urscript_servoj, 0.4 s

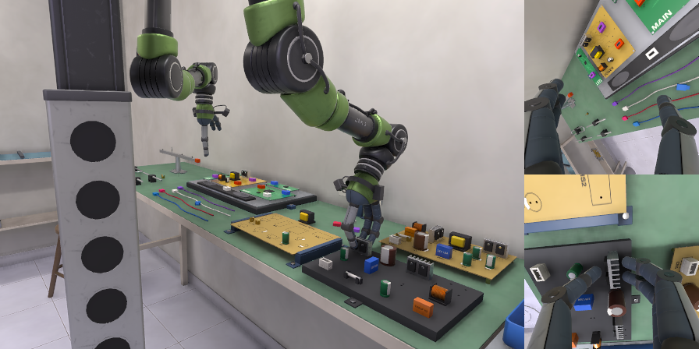R joints -10 7 65 -1 -112 -1, 407 -166 49, 0 0 -100, 98 18 0, 29, tips 0 -23 146, 12 23 147, -12 22 147. L joints 52 -15 118 0 -110 0, 294 492 222, 33 43 -84, -52 -66 -55, 126, tips 0 75 145, 12 -74 147, -12 -74 147. Torso joints 839. Base. Camera -141 -709 342, 47 86 -19, 88 -47 1
servoj([-0.1700, 0.1307, 1.1266, -0.0119, -1.9535, -0.0110]) # right
rq_move(197) # right
set_thumb([0.000, -0.023, 0.146]) # right
set_index([0.012, 0.023, 0.147]) # right
set_middle([-0.012, 0.022, 0.147]) # right
servoj([0.9012, -0.2618, 2.0584, -0.0001, -1.9167, 0.0086]) # left
rq_move(0) # left
set_thumb([0.000, 0.075, 0.145]) # left
set_index([0.012, -0.074, 0.147]) # left
set_middle([-0.012, -0.074, 0.147]) # left
set_torso([0.839])
set_base([0.000, 0.000, 0.0000])

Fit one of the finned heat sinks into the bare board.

servoj([-0.1696, 0.1306, 1.1248, -0.0120, -1.9509, -0.0113]) # right
rq_move(220) # right
set_thumb([0.000, -0.017, 0.146]) # right
set_index([0.012, 0.017, 0.147]) # right
set_middle([-0.012, 0.017, 0.147]) # right
set_base([0.000, 0.000, 0.0001])
